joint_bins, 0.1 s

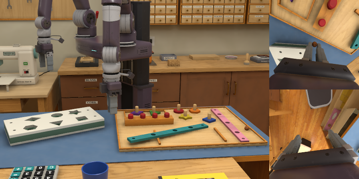R joints -12 14 31 123 0 13 12, 323 -133 167, 0 0 -100, 0 100 0, 94. L joints 48 34 34 102 -3 9 -59, 280 435 78, 0 1 -100, 24 97 1, 17. Torso joints 841. Base. Camera 925 1455 501, -57 -77 -27, -80 59 0

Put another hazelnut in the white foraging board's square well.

128 128 128 128 128 128 128 255 115 130 126 124 131 133 146 36 128 128 128 128
